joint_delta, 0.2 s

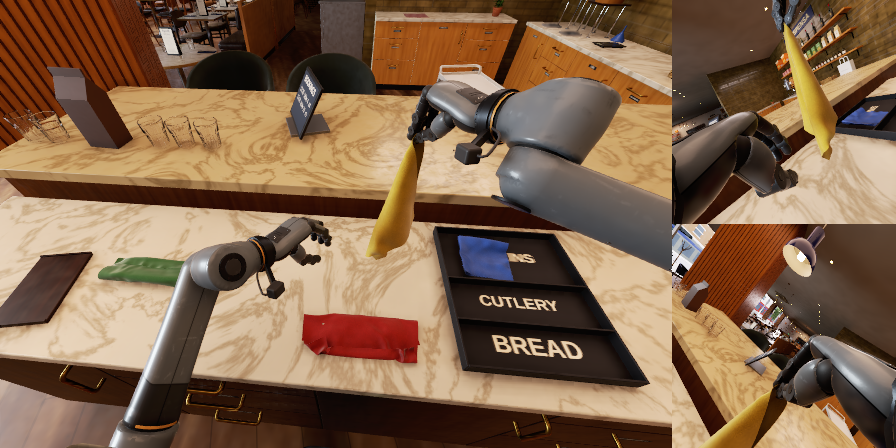R joints 49 76 -40 132 39 -45 56, 588 -90 415, 49 28 -83, 72 40 56, 0, tips 14 41 124, 24 48 124, 6 50 125, -13 48 121. L joints -8 13 -1 121 -131 55 160, 501 81 177, 32 -44 -84, -81 33 -48, 24, tips 17 -27 124, 25 -66 124, 6 -67 125, -14 -67 121. Torso joints 807. Base. Head 6 46. Camera 130 8 644, 69 7 -72, 10 -100 0

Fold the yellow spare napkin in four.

R500500500500501500499501t507531485i498484492m500489495r500500500 L501500500500499501501501t499501500i500500500m500500499r500500500 B500500500
